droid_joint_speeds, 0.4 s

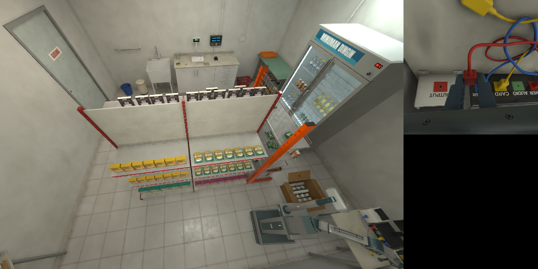R joints 31 48 3 75 46 38 -80, 734 -255 66, 59 22 -78, -32 95 2, 17. Torso joints 466. Base. Camera -1114 7 1804, 4 57 -82, 100 -4 2

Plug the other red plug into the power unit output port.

[-0.11, 0.29, -0.18, -0.39, 0.00, -0.13, 0.45, 1.00, 0.000, 0.000, 0.000, 0.000]
